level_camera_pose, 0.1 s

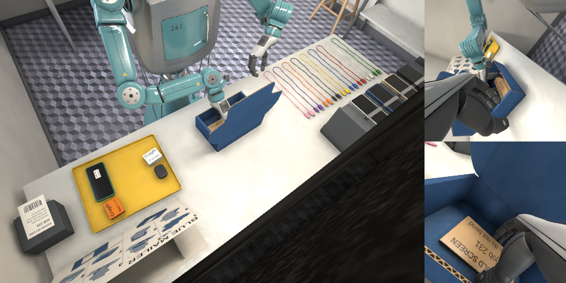R 108 873 576, 0 100 -1, 59 -1 -80, 68, tips 15 1 124, 20 84 125, 4 85 125. L 233 738 760, 18 95 -25, 75 3 66, 30, tips 15 -24 124, 21 -69 125, 4 -70 125. Base. Camera 890, 5 87 50, 100 -6 0
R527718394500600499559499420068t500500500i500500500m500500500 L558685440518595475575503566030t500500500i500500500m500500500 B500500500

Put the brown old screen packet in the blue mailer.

R527719394500600500560500420073t500498500i500504500m500504500
